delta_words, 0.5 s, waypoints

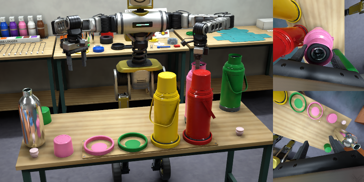R -289 564 1547, 0 100 -1, -71 0 -70, 68. L 319 640 1710, 0 100 1, 30 -1 95, 75. Base. Camera 973, -1 41 91, 100 1 0

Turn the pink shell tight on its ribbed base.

R right 1 near 2 tipaway 0 L down 19 cw 19 tipleft 1 close 10 B500500500
